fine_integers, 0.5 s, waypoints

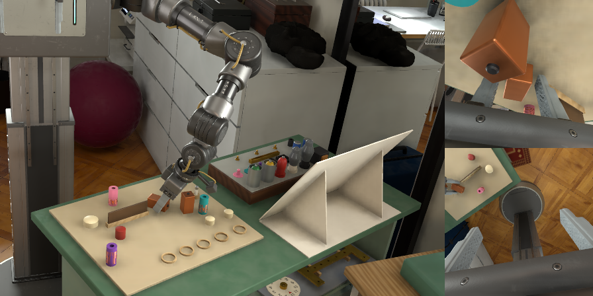R 383 -53 509, 0 0 -100, 0 -100 0, 110. L 424 281 28, -29 -33 -90, 76 -65 -1, 48. Base. Camera 1734 -133 925, -82 36 -46, 34 93 12
38297,-5317,50876,-31413,-4,5,11000,42357,28106,2789,26321,12160,-6083,4840,0,0,0

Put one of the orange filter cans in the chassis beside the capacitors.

38288,-5311,50871,-31408,-9,4,11000,42334,28134,2768,26309,12243,-5981,1141,0,2,1
